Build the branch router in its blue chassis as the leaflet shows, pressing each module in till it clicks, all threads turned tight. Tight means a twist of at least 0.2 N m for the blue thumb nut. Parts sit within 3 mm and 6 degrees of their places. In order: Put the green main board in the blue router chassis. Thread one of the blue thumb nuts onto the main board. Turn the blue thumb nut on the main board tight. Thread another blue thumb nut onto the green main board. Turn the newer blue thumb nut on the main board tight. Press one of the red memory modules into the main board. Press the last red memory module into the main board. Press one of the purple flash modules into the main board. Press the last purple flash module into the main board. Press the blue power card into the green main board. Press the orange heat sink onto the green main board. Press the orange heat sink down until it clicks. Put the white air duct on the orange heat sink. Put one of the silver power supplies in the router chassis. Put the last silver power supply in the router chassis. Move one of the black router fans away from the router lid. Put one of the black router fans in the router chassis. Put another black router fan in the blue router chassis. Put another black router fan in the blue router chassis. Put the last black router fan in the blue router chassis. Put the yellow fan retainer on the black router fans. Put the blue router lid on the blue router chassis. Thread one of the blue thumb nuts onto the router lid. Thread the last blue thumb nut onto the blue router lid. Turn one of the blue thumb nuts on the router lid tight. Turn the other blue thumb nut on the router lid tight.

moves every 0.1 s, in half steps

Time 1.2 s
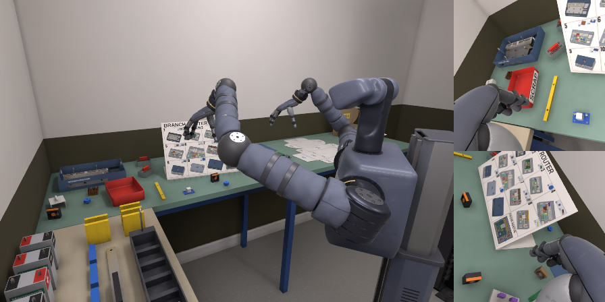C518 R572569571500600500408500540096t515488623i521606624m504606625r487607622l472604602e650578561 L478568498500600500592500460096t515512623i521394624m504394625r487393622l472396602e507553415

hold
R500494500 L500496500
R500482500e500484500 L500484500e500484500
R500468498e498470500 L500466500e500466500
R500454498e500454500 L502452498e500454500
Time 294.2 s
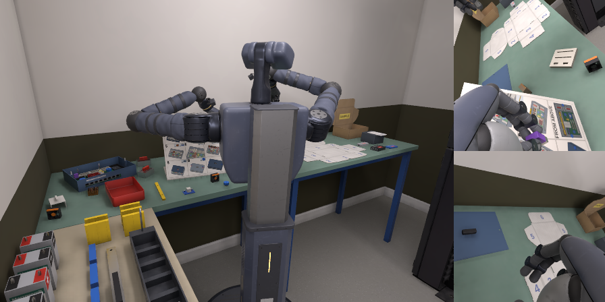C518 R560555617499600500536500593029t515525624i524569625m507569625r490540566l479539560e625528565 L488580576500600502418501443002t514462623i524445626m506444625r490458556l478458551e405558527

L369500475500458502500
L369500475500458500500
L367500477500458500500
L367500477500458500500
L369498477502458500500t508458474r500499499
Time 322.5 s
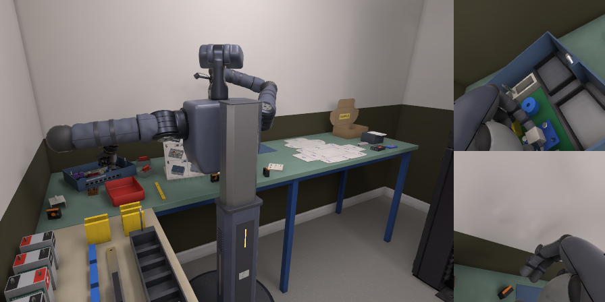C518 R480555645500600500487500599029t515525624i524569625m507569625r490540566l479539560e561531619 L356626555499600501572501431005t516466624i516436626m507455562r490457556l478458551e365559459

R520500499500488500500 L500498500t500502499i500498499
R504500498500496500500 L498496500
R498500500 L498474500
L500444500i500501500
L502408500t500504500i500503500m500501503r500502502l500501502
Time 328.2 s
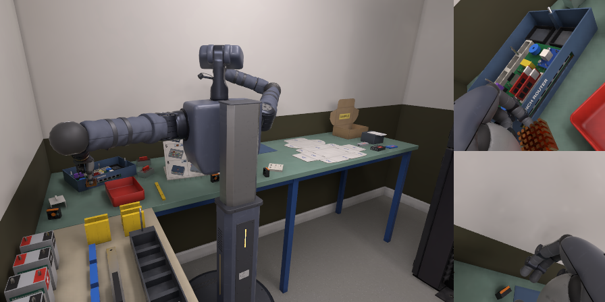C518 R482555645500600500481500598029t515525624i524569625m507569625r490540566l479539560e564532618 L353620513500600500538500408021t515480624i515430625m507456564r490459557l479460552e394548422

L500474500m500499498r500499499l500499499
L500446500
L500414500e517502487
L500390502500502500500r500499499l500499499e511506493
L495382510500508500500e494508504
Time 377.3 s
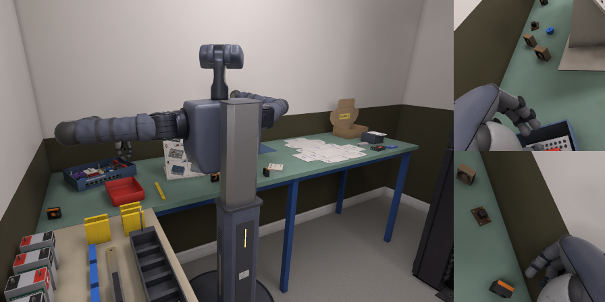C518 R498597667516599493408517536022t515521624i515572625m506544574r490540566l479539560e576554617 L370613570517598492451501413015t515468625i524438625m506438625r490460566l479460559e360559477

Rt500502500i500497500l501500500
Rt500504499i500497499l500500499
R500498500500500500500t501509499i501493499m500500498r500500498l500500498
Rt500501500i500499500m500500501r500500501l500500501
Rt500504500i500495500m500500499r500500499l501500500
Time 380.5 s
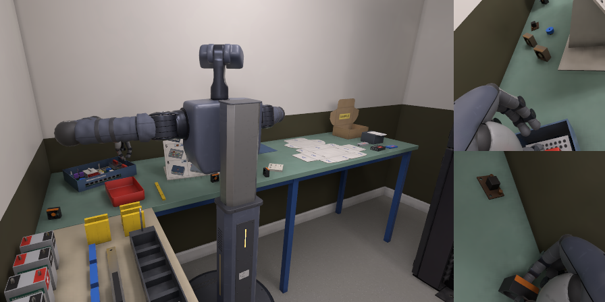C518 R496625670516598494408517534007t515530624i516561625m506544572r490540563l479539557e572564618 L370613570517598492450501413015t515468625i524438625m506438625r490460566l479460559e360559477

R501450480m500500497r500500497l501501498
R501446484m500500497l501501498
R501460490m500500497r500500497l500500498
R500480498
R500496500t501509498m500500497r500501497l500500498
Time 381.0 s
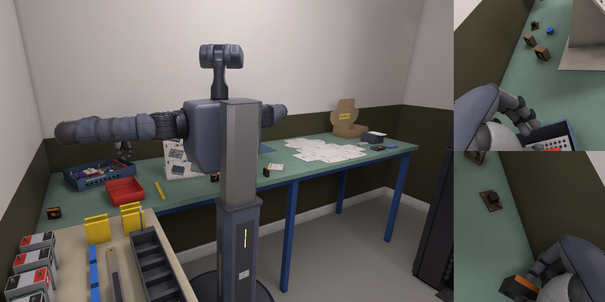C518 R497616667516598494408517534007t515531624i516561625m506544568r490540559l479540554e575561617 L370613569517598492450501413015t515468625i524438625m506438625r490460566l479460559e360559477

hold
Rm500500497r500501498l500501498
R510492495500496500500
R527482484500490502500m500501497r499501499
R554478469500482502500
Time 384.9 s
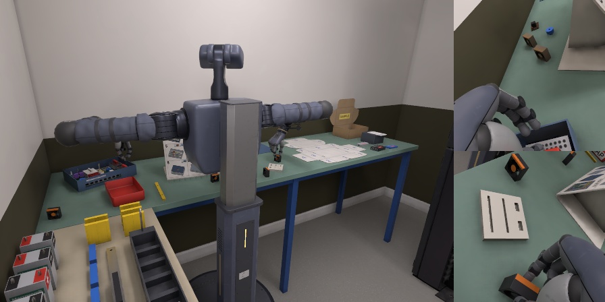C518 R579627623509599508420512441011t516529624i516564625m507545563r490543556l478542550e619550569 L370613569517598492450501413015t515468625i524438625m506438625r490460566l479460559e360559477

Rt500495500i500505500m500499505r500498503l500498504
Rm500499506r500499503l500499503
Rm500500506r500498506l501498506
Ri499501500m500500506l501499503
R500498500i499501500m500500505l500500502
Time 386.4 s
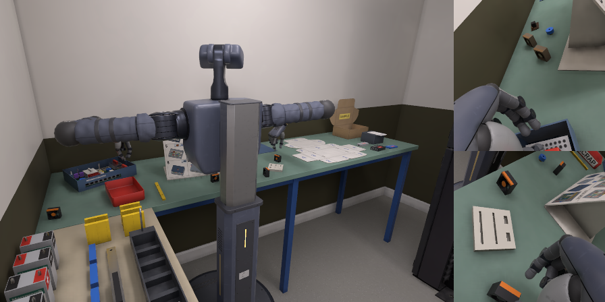C518 R578615623509599508420512441018t515524624i515570625m507544573r490540566l479539560e620549566 L370613569517598492450501413015t515468625i524438625m506438625r490460566l479460559e360559477

L502484494502492506500
L505468488503484512500
L507454482507478518500
L507448480509474521500
L507456484507478516500
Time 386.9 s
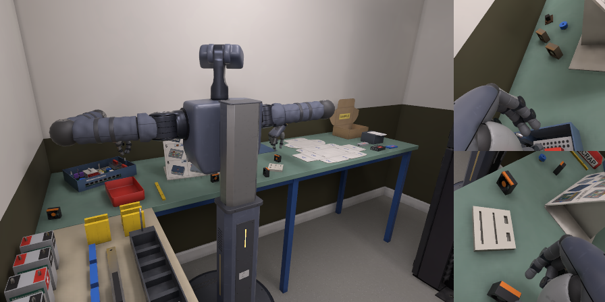C518 R578615623509599508420512441018t515524624i515570625m507544573r490540566l479539560e620549566 L370604566505600498464500407015t515468625i524438625m506438625r490460566l479460559e362556467

L505470490505486510500
L502486498504494506500
hold
L500500500500500500500
hold
hold
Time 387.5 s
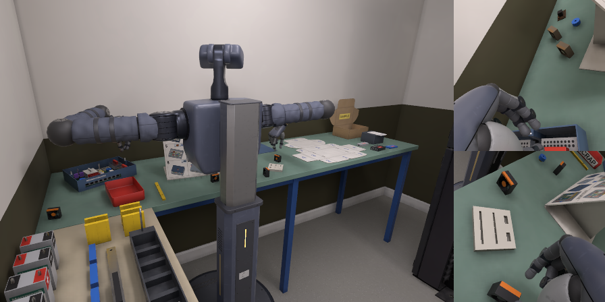C518 R578615623509599508420512441018t515524624i515570625m507544573r490540566l479539560e620549566 L371600565500600501471501404015t515468625i524438625m506438625r490460566l479460559e363555464

Lt500505501i500493502m500503498
Lt500518502i498479503m499514486
Lt500533501i495466501m499518469
Lt500537498i495465497m500515458
Lt500528496i494477495m501505466
Li495489497
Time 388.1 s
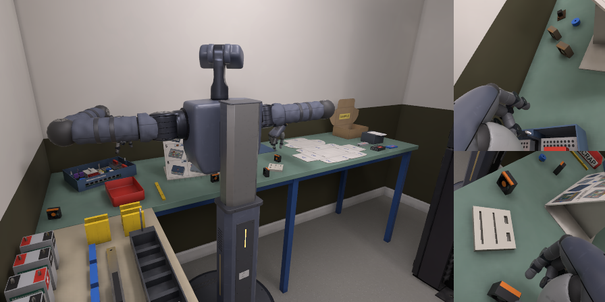C518 R578615623509599508420512441018t515524624i515570625m507544573r490540566l479539560e620549566 L371600565500600501471501404064t515507625i518398625m506457582r490460566l479460559e363555464

Lm500499493
hold
hold
hold
B493500500
B481500500
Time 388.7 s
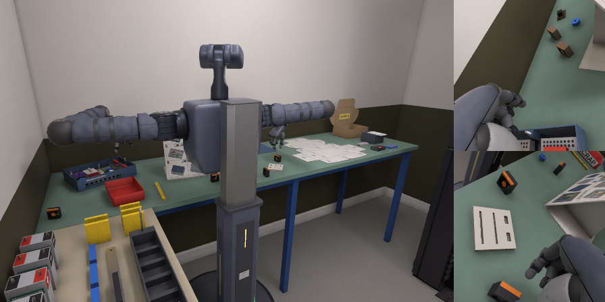C518 R578615622509599508420512441018t515524624i515570625m507544573r490540566l479539560e620549565 L371600565500600500471500404072t515513623i515394623m506456575r490460566l479460559e364555463

B467500500
Ll500501500 B455500500
B445500500
B440500500
B439500500
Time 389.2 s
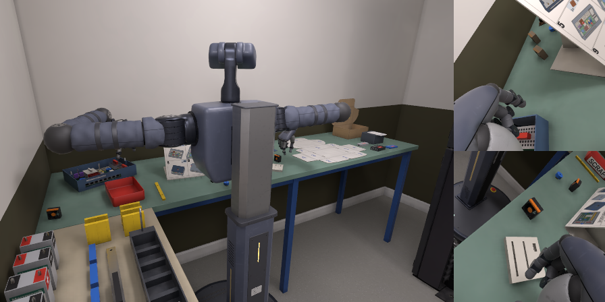C518 R590615600509599508420512441018t515524624i515570625m507544573r490540566l479539560e632549544 L383600543500600501471500404072t515513623i515394623m506456575r490460566l479461559e375555441

B441500499
B447500499
B456500500
B469500500
B483500500
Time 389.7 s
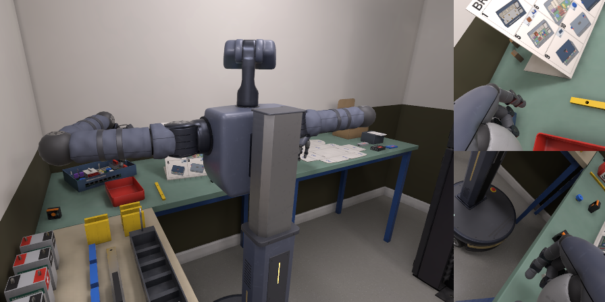C518 R603615576509599509420512441018t515524624i515570625m507544573r490540566l479539560e644549521 L396599519500600501470501404072t515513623i515394623m506456575r490460566l479461559e387555418

B495500495
R495502508498498498500 B500500481
R500500504 B501500465
R504500498500500500500 L504500500 B501500457
R506500494 B500500462
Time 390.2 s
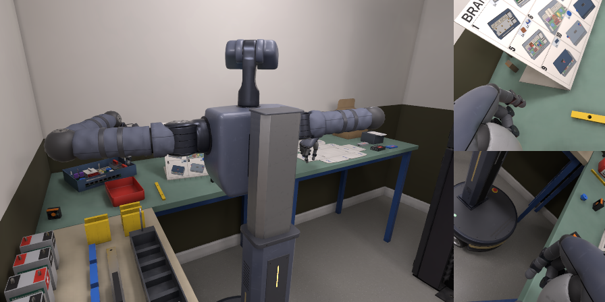C518 R613615569510599507416513447018t515524624i515570625m507544573r490540566l479539560e650549510 L402600530500600501462501407072t515513623i515394623m506456575r490460566l479461559e385555429

B500500478
R496500500
R494498502 L494502500
R496498502
hold
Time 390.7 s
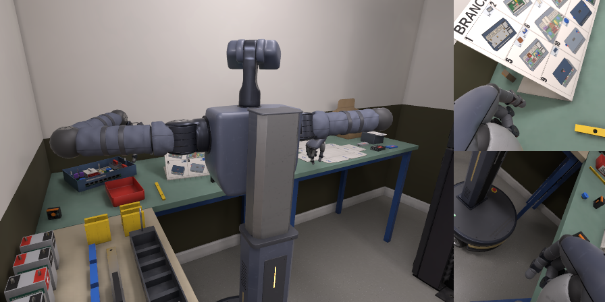C518 R617615566511599507414513451018t515524624i515570625m507544573r490540566l479539560e652549504 L405600535500600500459500409072t515513623i515394623m506456575r490460566l479461559e385555435

hold
hold
hold
hold
hold
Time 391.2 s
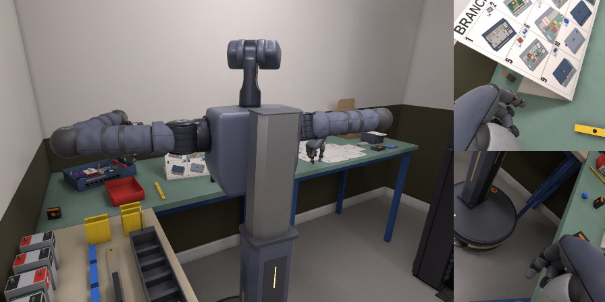C518 R617615566510599507414513451018t515524624i515570625m507544573r490540566l479539560e652549505 L405600535500600501459501409072t515513623i515394623m506456575r490460566l479461559e385555435

hold
hold
L498472498t500492502i500514502
L491444491500498500500t500488502i500518502
L466436464500490504500t500488501i500516501
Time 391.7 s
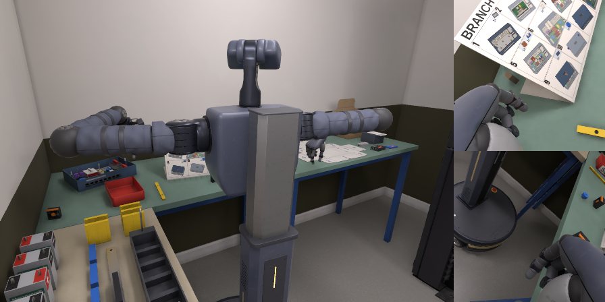C518 R617615566510599507414513451018t515524624i515570625m507544573r490540566l479539560e652549505 L404594534500600501459500409060t515506625i515406625m506456575r490460566l479461559e385554434

L440448432499480508500t500489500i500512500
L420468411501474508500t500490500i500512500
L412488402501472508500t500489500i500512500
L412500402499472510500t500489500i500512500
L412500404501474510500t500490500i500505500e542504415
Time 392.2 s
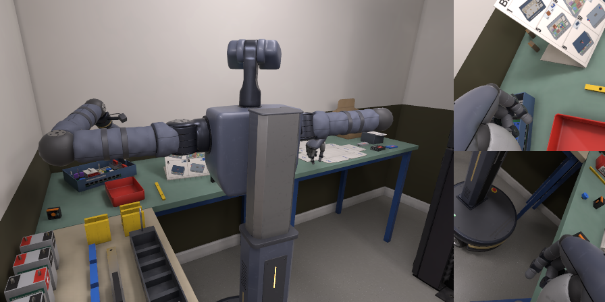C518 R617615566510599507414513451018t515524624i515570625m507544573r490540566l479539560e652549505 L384587511492600500481499402033t515489625i515425625m506456575r490460566l479461559e393552411

L412498406501474510500t500491500i500505500
L412500404501472510500t500491500i500504500
L410502402501472510500t500498499i500506499
L410500402503474510500t501483496i502521495m500500497r500500498l500499498e544506445
L412502404503474510500t500498500i500501500m501500500r499500500l500499500e539508456
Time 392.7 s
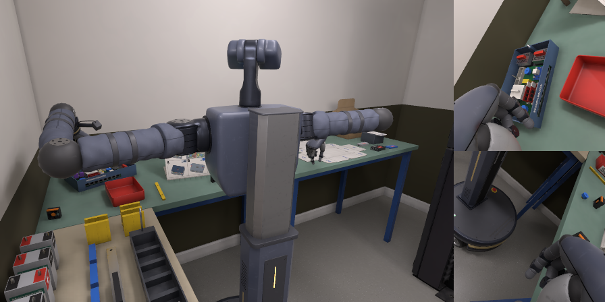C518 R617615566510599507414512451018t515524624i515570625m507544573r490540566l479539560e652549505 L360587485483599500506501400016t515477624i516435624m506456574r490460566l479461559e405553393

L416506408503474510500t501485497i501511497m500500499r500500498l500500499e537506460
Re500500500 L423522417503476510500t500504501i499489502m500500502r500500501l500500501e532508470
L434542430503480508500m500500501e526512478
Re500496500 L459566455502488506500t499507502e517512485
L483584483502494504500e511514493
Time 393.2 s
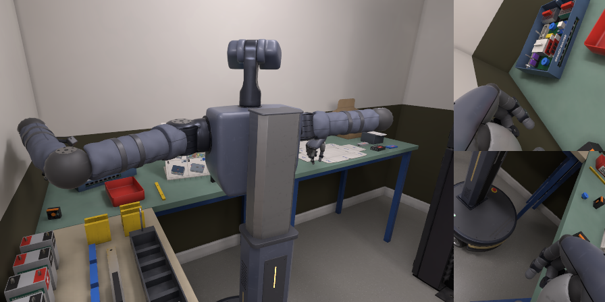C518 R617615566510599507414512451018t515524624i515570625m507544573r490540566l479539560e652549505 L341596465476597499525505403015t515474624i516432625m506456574r490460566l478461559e413556386

Re500502502 L498590498
L502586502500500500500e498506502
L502570500e496506504
L500550500e496502504
L500526500e498502502
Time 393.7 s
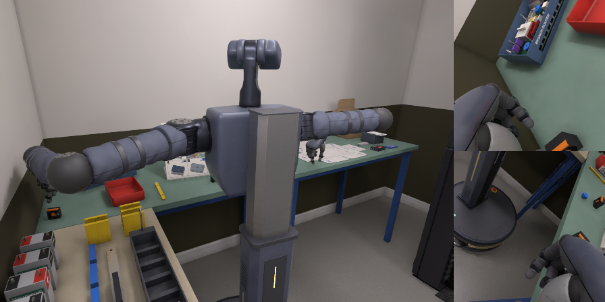C518 R617615566510599507414513451018t515524624i515570625m507544573r490540566l479539560e652549505 L341616464476597499526506403017t515476625i516431625m506456575r490460566l478461559e413559386

hold
hold
hold
L500522498500494500500
L498546496500490500500
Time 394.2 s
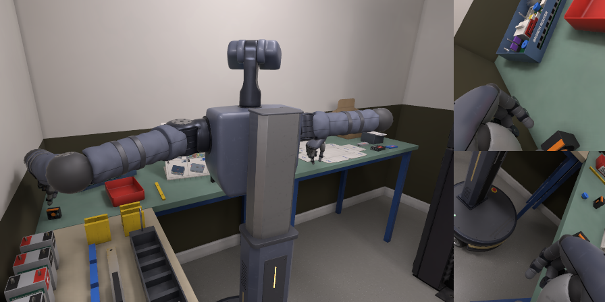C518 R618615566510599507414512451018t515524624i515570625m507544573r490540566l479539560e652549505 L341619464476597499527505404017t515476625i516431625m506456575r490460566l478461559e413559386

L498550498
L498538498
L500522498500498500500
hold
hold
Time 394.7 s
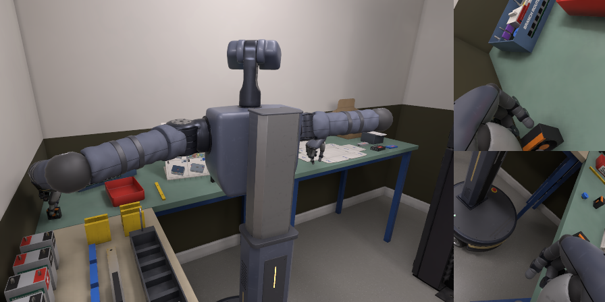C518 R617615566510599507414513451018t515524624i515570625m507544573r490540566l479539560e652549505 L341627464476597498530505405017t515476625i516431625m506456575r490460566l478461559e412559387

hold
Lt500494500i499503500
hold
Lt500494500i500504500
Lt500495500i500504500
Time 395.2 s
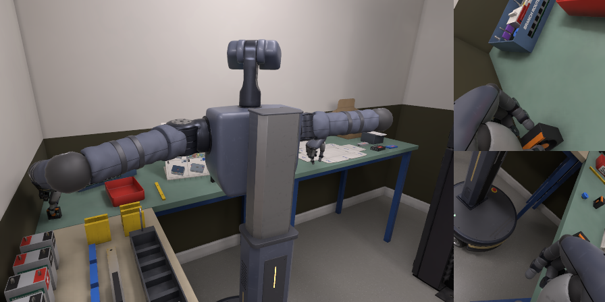C518 R617615566510599507414513451018t515524624i515570625m507544573r490540566l479539560e652549505 L341627464476597498530505405009t515470625i515434625m506457574r490460566l478461559e412559387

Lt500495500i500504500
Lt500495500i500504500
Lt500498499i500502499
Lt501494498i501506498m500500498r500500499l501500499
Lt501490496i502510497m500500497r500500497l501500497
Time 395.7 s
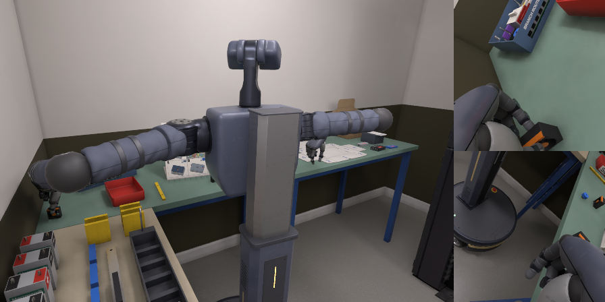C518 R617615566510599507414513451018t515524624i515570625m507544573r490540566l479539560e652549505 L341627464476597498530505405006t515467624i515436625m507456574r490460566l479461559e412559387

Lt501490497
L500496502m500500497r500500497
L500474502m500500497r500500497l501500498
L500452502m500500497l501499498e509498493
L500446500m500500497r500500497l500499498
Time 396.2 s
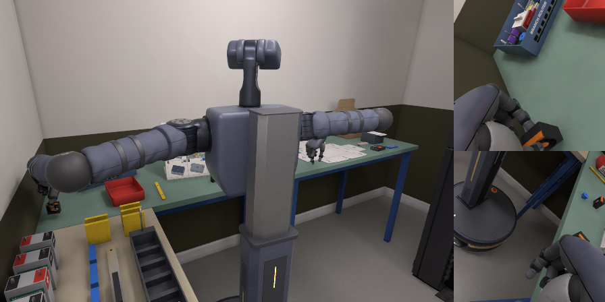C518 R617615566510599507414513451018t515524624i515570625m507544573r490540566l479539560e652549505 L341620464476597498531506405005t515467624i516436625m507456569r490460561l479460555e412558387

L500454500m500500497r500500497l500500498
L500474502
Lm500500497r500499497l500499498
hold
hold
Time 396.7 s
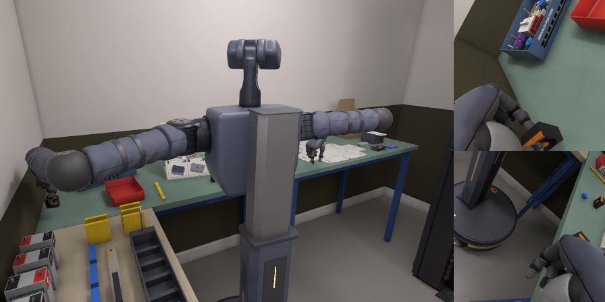C518 R617615566510599507414513451018t515524624i515570625m507544573r490540566l479539560e652549505 L341616464476597498530505405005t515467624i516436625m507456565r490459557l479459552e413558386

L500472498m500499498r499499499l500499499
L500440502
L497412512500498500500
L492400530502494500500r500498499e483486513
L478422565502488500500e457490539
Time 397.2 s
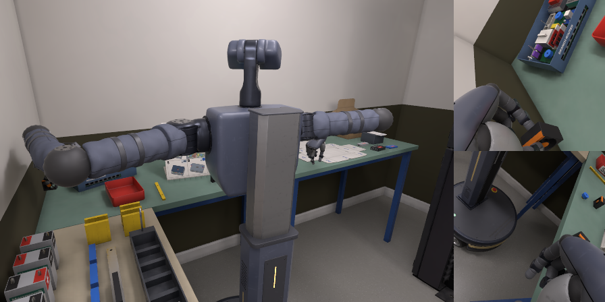C518 R618615566510599507414512451018t515524624i515570625m507544573r490540566l479539560e652549505 L339597468476597498533507406006t515467624i516436625m507455563r490458556l478458551e412555387

L463456600504482500500
L458482622506478502500
L458496626508476503500
L458500624508476503500
L458500622508476503500
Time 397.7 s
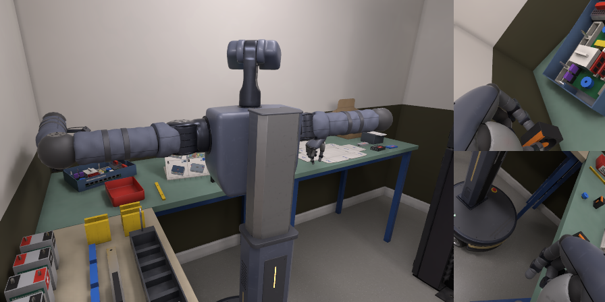C518 R617615566510599507414513451018t515524624i515570625m507544573r490540566l479539560e652549505 L328593500476597498552512415006t515467624i516436625m507455563r490457556l478458551e394553409

L460502622506476502500
L458500624506476502500
L458502624508476503500e466506626
L458504622508476503500e477504631
L460512614506478502500e490504630
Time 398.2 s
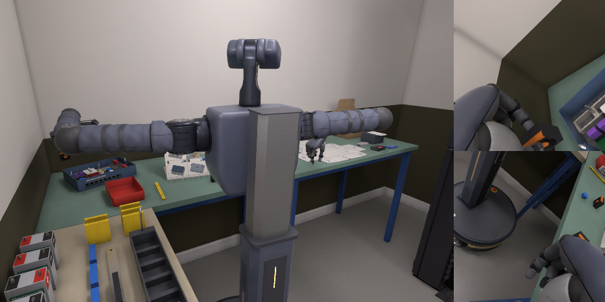C518 R617615566511599507414513451018t515524624i515570625m507544573r490540566l479539560e652549505 L317594532476597499569516429006t515467624i516436625m507455563r490457556l478458551e384554441

L465528602506480504500e500508622
L475552571504486504500
L486572537502492502500
L491568509
L496548500
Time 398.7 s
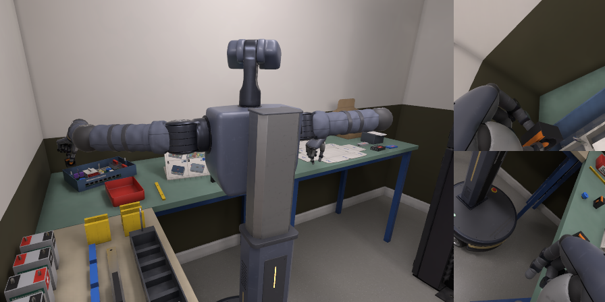C518 R617615566510599507414513451018t515524624i515570625m507544573r490540566l479539560e652549505 L312609546475597499575518436006t515467624i516436625m507455563r490457556l478458551e384559462

L498524498
L500508500
hold
hold
L502520498502500502500
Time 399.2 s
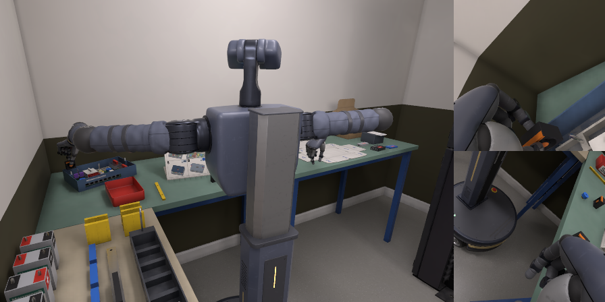C518 R617615566510599507414512451018t515524624i515570625m507544573r490540566l479539560e652549505 L312611546474597499575519436006t515467624i516436625m507455563r490457556l478458551e384560462

L504540500
L504546500
L502538500
L500526500t502491498
L500514500
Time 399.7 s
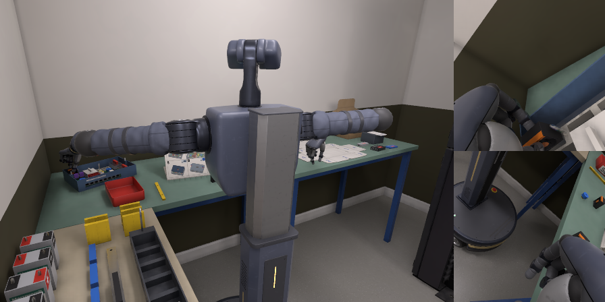C518 R617615566510599507414513451018t515524624i515570625m507544573r490540566l479539560e652549505 L313621546474596500575520436006t516467624i516436625m507455563r490457556l478458551e385564463

L500508498
hold
L498502498
L496500498
L500502500496500504500
